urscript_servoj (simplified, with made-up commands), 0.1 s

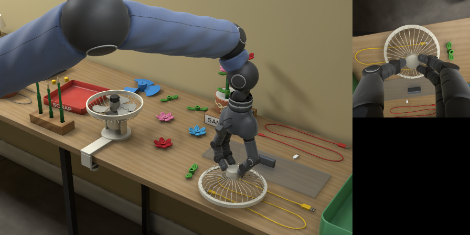R joints 34 131 -64 99 -63 29 25, 203 -959 91, 0 1 -100, 66 75 1, 26, tips 0 -24 175, 15 25 177, -15 24 177. Torso joints 452. Base. Camera -1004 -922 903, 87 9 -49, 11 -99 1
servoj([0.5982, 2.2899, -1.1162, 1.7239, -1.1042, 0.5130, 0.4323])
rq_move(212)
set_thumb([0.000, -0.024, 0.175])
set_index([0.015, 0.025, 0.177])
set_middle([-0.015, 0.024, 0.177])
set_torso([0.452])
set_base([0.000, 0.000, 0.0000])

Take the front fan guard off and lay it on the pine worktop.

servoj([0.6132, 2.2725, -1.1453, 1.7357, -1.0810, 0.4813, 0.4472])
rq_move(237)
set_thumb([0.000, 0.004, 0.162])
set_index([0.015, 0.001, 0.168])
set_middle([-0.015, 0.001, 0.168])
set_base([0.000, 0.000, 0.0001])
